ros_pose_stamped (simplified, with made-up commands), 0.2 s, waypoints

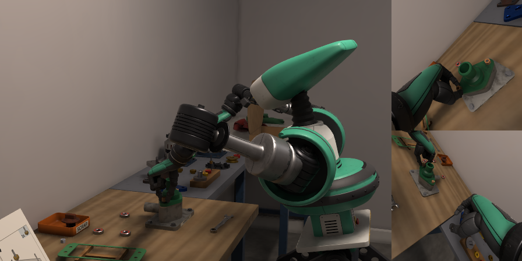R 421 -245 185, -1 2 -100, 86 51 0, 14, tips 15 26 124, 16 67 125, 7 43 74, -10 40 66, -21 39 60. L 486 59 90, 1 0 -100, -98 21 0, 1, tips 16 -35 124, 16 -58 125, 7 -44 66, -10 -41 58, -21 -40 53. Base. Camera -103 1554 575, 31 -94 -17, -95 -31 1
right_pose: {position: {x: 0.4212, y: -0.2454, z: 0.1853}, orientation: {x: -0.495, y: -0.869, z: -0.007, w: 0.009}}
right_gripper: {position: 0.0139}
right_thumb: {thumb_x: 0.0147, thumb_y: 0.0260, thumb_z: 0.1243}
right_index: {index_x: 0.0155, index_y: 0.0667, index_z: 0.1254}
right_middle: {middle_x: 0.0066, middle_y: 0.0431, middle_z: 0.0741}
right_ring: {ring_x: -0.0100, ring_y: 0.0403, ring_z: 0.0660}
right_little: {little_x: -0.0210, little_y: 0.0394, little_z: 0.0595}
left_pose: {position: {x: 0.4863, y: 0.0585, z: 0.0899}, orientation: {x: -0.629, y: 0.777, z: 0.000, w: 0.003}}
left_gripper: {position: 0.0011}
left_thumb: {thumb_x: 0.0159, thumb_y: -0.0350, thumb_z: 0.1236}
left_index: {index_x: 0.0158, index_y: -0.0585, index_z: 0.1249}
left_middle: {middle_x: 0.0069, middle_y: -0.0437, middle_z: 0.0658}
left_ring: {ring_x: -0.0097, ring_y: -0.0409, ring_z: 0.0584}
left_little: {little_x: -0.0213, little_y: -0.0401, little_z: 0.0532}
base: {forward: 0.0000, left: 0.0000, turn_left: 0.000}

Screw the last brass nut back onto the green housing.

right_pose: {position: {x: 0.4205, y: -0.2456, z: 0.1845}, orientation: {x: -0.501, y: -0.865, z: -0.004, w: 0.009}}
right_gripper: {position: 0.0145}
right_thumb: {thumb_x: 0.0143, thumb_y: 0.0255, thumb_z: 0.1243}
right_index: {index_x: 0.0154, index_y: 0.0669, index_z: 0.1254}
right_ring: {ring_x: -0.0101, ring_y: 0.0403, ring_z: 0.0659}
right_little: {little_x: -0.0207, little_y: 0.0386, little_z: 0.0588}
left_pose: {position: {x: 0.4869, y: 0.0585, z: 0.0907}, orientation: {x: -0.331, y: 0.944, z: -0.004, w: 0.003}}
left_gripper: {position: 0.0000}
left_thumb: {thumb_x: 0.0155, thumb_y: -0.0409, thumb_z: 0.1217}
left_index: {index_x: 0.0168, index_y: -0.0518, index_z: 0.1228}
left_middle: {middle_x: 0.0069, middle_y: -0.0442, middle_z: 0.0633}
left_ring: {ring_x: -0.0097, ring_y: -0.0421, ring_z: 0.0560}
left_little: {little_x: -0.0212, little_y: -0.0408, little_z: 0.0515}
base: {forward: -0.0001, left: 0.0001, turn_left: 0.001}
